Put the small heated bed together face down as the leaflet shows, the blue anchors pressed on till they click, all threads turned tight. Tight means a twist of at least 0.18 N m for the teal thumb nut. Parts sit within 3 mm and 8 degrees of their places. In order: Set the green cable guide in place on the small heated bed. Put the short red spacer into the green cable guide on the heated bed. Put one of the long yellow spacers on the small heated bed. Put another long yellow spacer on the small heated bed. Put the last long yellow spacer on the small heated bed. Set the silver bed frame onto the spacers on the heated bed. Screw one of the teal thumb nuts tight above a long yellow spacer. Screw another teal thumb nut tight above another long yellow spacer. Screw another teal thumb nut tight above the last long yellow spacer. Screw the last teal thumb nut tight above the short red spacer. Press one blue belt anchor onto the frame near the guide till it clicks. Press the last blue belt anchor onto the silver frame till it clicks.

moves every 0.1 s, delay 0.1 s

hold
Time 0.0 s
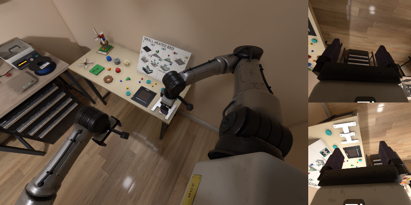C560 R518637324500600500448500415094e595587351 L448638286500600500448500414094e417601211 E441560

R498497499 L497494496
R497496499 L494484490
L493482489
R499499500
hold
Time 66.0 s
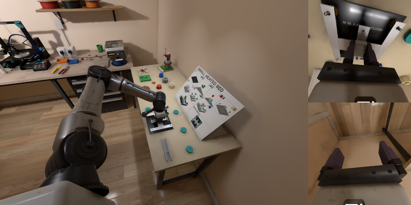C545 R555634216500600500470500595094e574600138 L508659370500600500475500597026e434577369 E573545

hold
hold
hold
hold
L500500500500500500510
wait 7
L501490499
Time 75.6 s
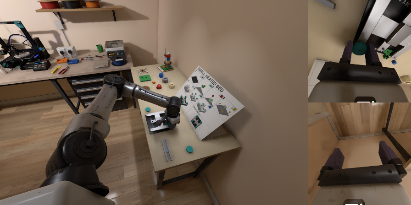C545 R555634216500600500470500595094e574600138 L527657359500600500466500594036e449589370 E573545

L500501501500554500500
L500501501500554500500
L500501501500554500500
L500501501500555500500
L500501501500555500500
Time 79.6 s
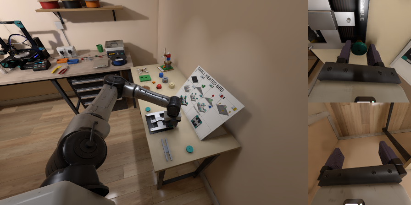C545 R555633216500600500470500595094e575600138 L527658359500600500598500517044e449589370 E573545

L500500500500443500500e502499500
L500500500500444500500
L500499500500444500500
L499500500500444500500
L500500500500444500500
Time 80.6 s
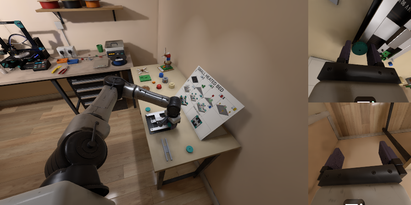C545 R555634216500600500470500595094e575600138 L527658359500600500432499573044e449590370 E573545

L500499500500444500500
L499500500499443500500
L500500500500443500500
L500500500500444500500
L500500499500444500500
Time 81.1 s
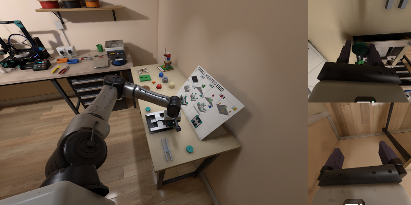C545 R555633216500600500470500595094e575600138 L527657359499600500400499490044e449590370 E573545

L499500500500443500500
L500500500500443500500
L500500500500452500500
L500500500500473500500
hold
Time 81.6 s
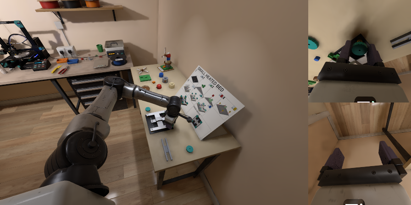C545 R555633216500600500470500595094e575600138 L527657359500600500448499414044e448591370 E573545

hold
L500500500500501500460
L500500500500500500460
L500500500500500500460
hold
L500500500500500500490
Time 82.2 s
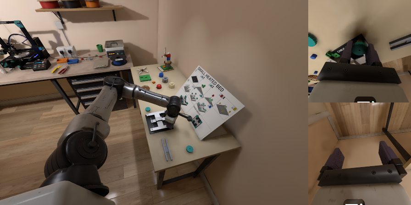C545 R555633216500600500470500595094e575600138 L527657359500600500451500413036e448591370 E573545

L500500500500500500490
L500500500500509500490
L500500500500530500500
L500500500500548500500
L500500500500555500500
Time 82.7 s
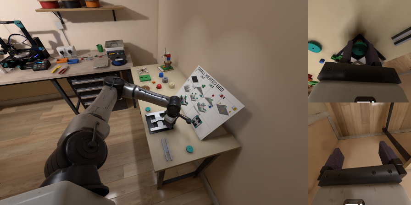C545 R555633216500600500470500595094e575600138 L527657359500600500428499430036e448591370 E573545

L500500500500556500500
L500500500500556500500e500495501
L500500500500556500500
L500500500500556500500
L500500500500557500500
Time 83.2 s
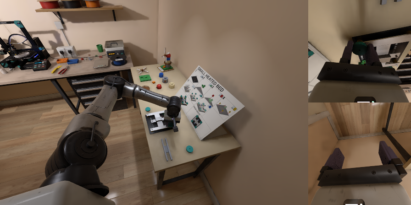C545 R555633216500600500470500595094e575600138 L527657359499600500403499524036e449590370 E573545

L500500500500557500500
L500500500500556500500
L500500500500556500500
L500500500500557500500
L500500500500557500500
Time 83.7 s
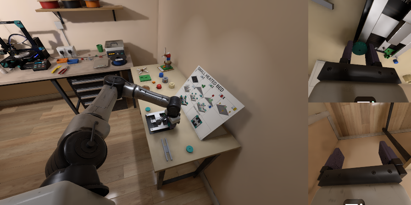C545 R555633216500600500470500595094e575600138 L527657359500600501479499598036e449590370 E573545

L500500500500556500500
L500500500500556500500
L500500500500557500500
L500500500500557500500e500495501
L500500500500556500500
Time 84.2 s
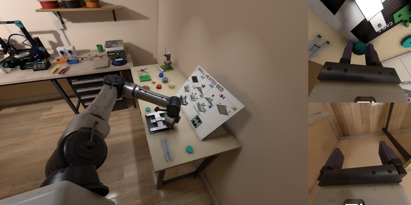C545 R555633216500600500470500595094e575600138 L527657359500600500566499575036e449589370 E573545

L500500500500556500500
L500500500500556500500
L500500500500557500500
L500500500500557500500
L500500500500556500500
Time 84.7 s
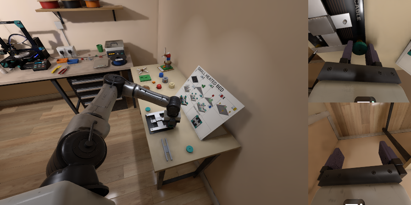C545 R555633216500600500470500595094e575600138 L527657359500600500599500483036e449588370 E573545

L500500500500556500500
L500500500500557500500
L500500500500557500500
L500500500500556500500
L500500500500548500500
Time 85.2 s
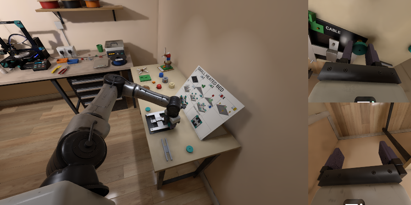C545 R555633216500600500470500595094e575600138 L527657359500600500538500407036e449588370 E573545

L500500500500527500500
L500500500500509500500
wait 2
L500500500500500500510
L500500500500500500508
hold
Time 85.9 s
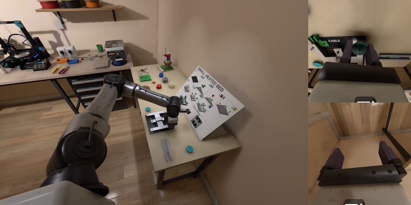C545 R555633216500600500470500595094e575600138 L527657359500600500504500400036e449588370 E573545

hold
hold
hold
L500500500500491500500
L500500500500470500500
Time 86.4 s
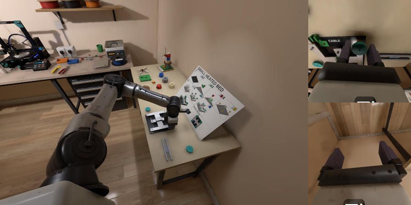C545 R555633216500600500470500595094e575600138 L527657359500600500504500400044e449588370 E573545

L500500500500452500500e502498500
L500500500500445500500
L500500500500444500500
L500501500500444500500
L500500500500444500500
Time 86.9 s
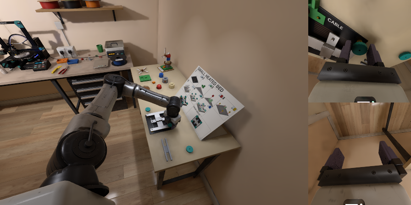C545 R555634216500600500470500595094e574600138 L527658359500600500574500432044e449588370 E573545

L500500500500443500500
L500500500500443500500
L500500500500444500500
L500500500500444501500
L500500500500443500500
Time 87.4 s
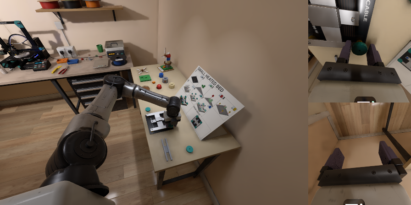C545 R555634216500600500470500595094e574600138 L527658359501600500596499527044e449589370 E573545

L501500500500444500500e500497501
L500500500500444500500
L500499500500444500500
L499500500500443500500
L500500500500443500500
